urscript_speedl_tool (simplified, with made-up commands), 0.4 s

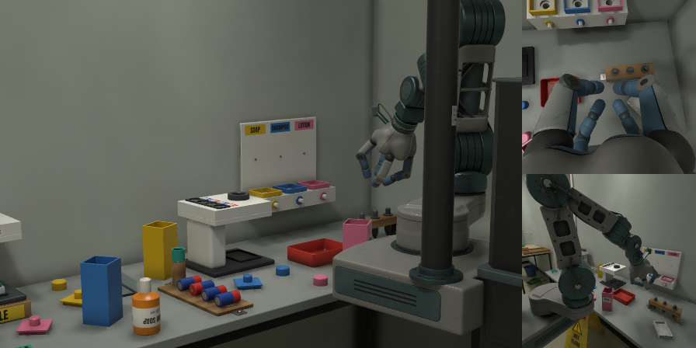R 287 337 1964, -29 83 48, 92 37 -9, 29, tips 0 -25 155, 22 0 155, 0 23 155, -23 0 155. Base. Camera 528, 0 16 99, 100 1 0

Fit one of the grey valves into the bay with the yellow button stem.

speedl(in_tool([0.006, 0.063, 0.075, -0.02, 0.04, 0.15]), a=5)
rq_move(194)
set_thumb([0.000, 0.000, 0.000])
set_index([0.000, 0.000, 0.000])
set_middle([0.000, 0.000, 0.000])
set_ring([0.000, 0.000, 0.000])
set_base([0.000, 0.000, 0.000])
